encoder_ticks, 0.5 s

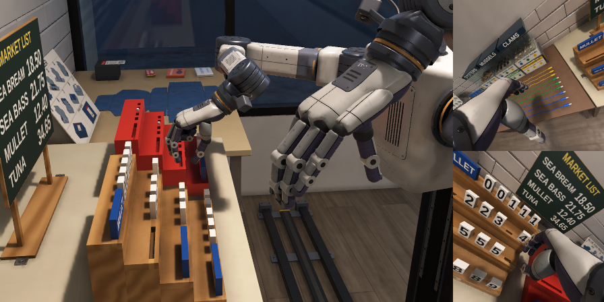R joints 92 45 -87 126 -135 95 -90, 533 -157 152, 19 -5 -98, 96 -21 20, 22, tips 15 28 124, 24 65 126, 6 66 126, -10 40 66, -21 40 59. L joints 121 72 -81 93 -92 93 -159, 512 432 365, 0 0 -100, -100 0 0, 96, tips 15 12 123, 21 -106 124, 4 -106 125, -13 -107 122, -28 -104 102. Torso joints 645. Camera 778 891 620, -28 -88 -39, -95 31 -1
3098,2565,1056,3486,515,3124,1027,22,15,28,124,24,65,126,6,66,126,-10,40,66,-21,40,59,3428,2870,1121,3109,1006,3109,238,96,15,12,123,21,-106,124,4,-106,125,-13,-107,122,-28,-104,102,645

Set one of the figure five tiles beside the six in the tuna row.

3051,2431,1012,3388,443,3122,1082,23,15,28,125,24,66,126,6,65,126,-10,40,65,-21,40,59,3428,2870,1122,3110,1007,3109,238,96,15,12,123,21,-106,124,4,-106,125,-13,-107,122,-28,-104,102,646
